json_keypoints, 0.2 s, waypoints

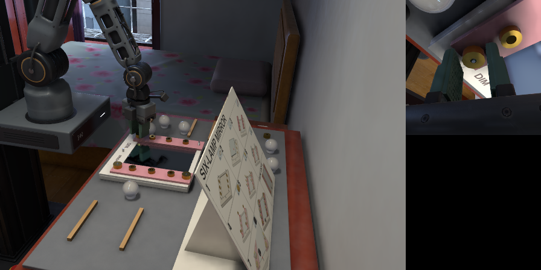R 361 1 59, -1 0 -100, 92 -40 0, 29. Base. Camera 716 -966 599, -13 87 -47, 98 18 6
{"arm": {"points": [361.7, 1.4, 178.9, 338.5, 11.1, 59.0, 383.7, -8.6, 58.8]}, "base": [0.0, 0.0, 0.000]}

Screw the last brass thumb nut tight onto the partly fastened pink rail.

{"arm": {"points": [431.9, 21.9, 191.3, 415.1, 48.5, 72.2, 462.8, 19.3, 72.1]}, "base": [-0.1, 0.0, 0.000]}
